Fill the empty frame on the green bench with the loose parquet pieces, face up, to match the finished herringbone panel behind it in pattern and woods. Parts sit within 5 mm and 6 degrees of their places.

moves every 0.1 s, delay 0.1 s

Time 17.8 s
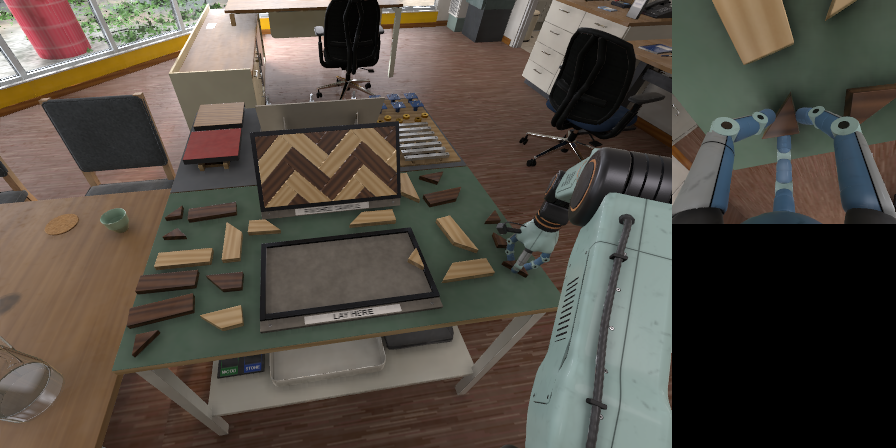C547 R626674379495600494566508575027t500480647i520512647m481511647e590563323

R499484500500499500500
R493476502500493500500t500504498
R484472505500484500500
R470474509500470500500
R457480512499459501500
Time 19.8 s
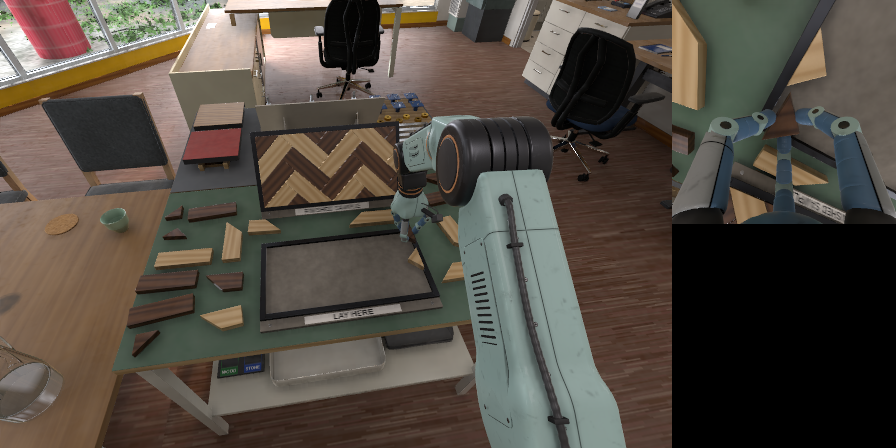C547 R552664401512599499402512487026t500481647i520512646m482511646e545554328

hold
hold
hold
hold
R501499500505499500500
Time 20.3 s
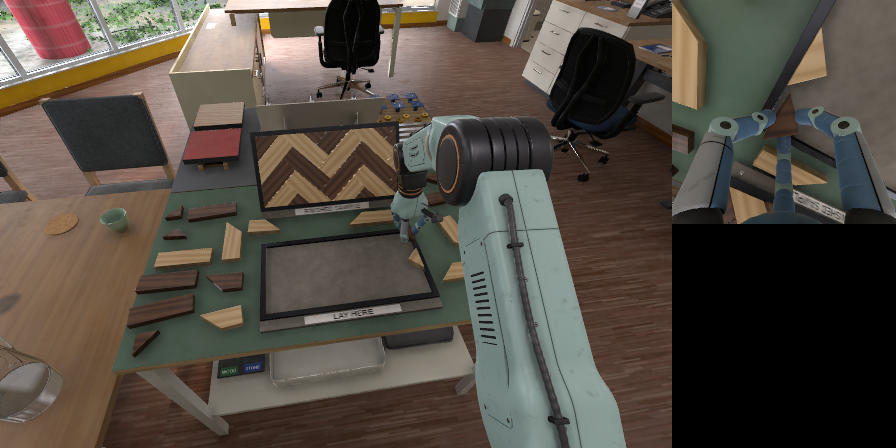C547 R552664401512599500402512487026t500480647i519512646m481510646e545554329

R501500499508498500500
R501504498506499501500
R500508500
R500510500500500500500
R500510500
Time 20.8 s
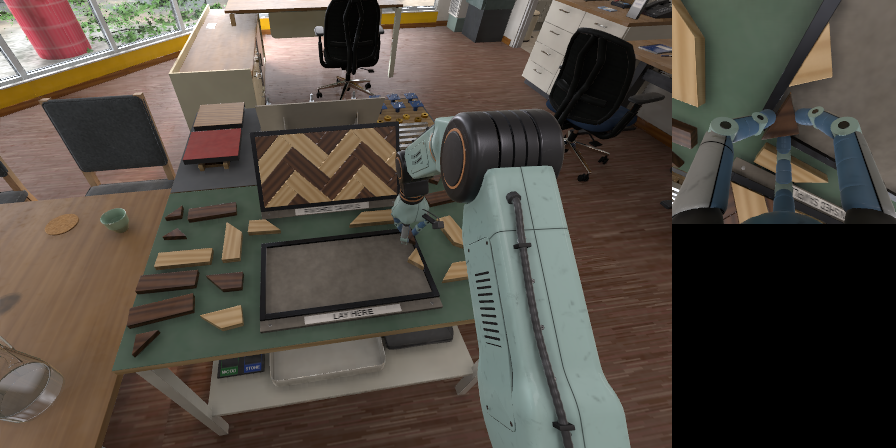C547 R553667401511599508402512486026t500480647i519512646m481510646e545551327

R500510500
R500509500
R501507500
R501504501
R501502501
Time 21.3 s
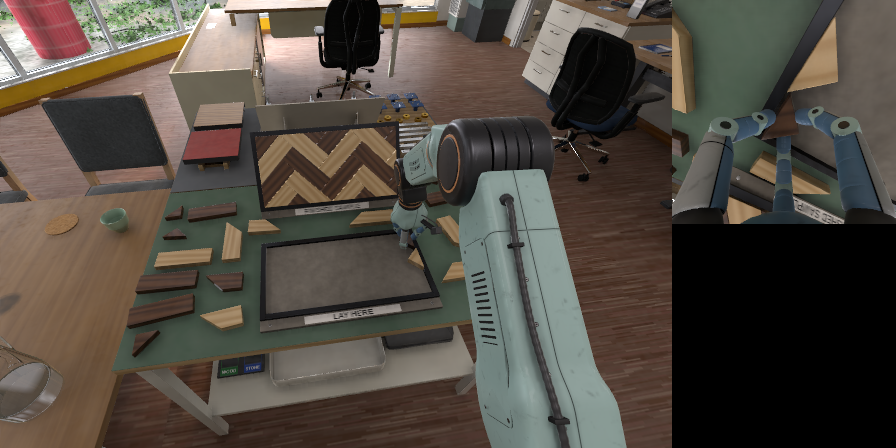C547 R553671401511599508402512486026t500480647i519512646m481510646e545554328

R501502500
R501501500
hold
hold
Rt500502499i498498499m502499499
R501500500t500501500i500499500m501500500
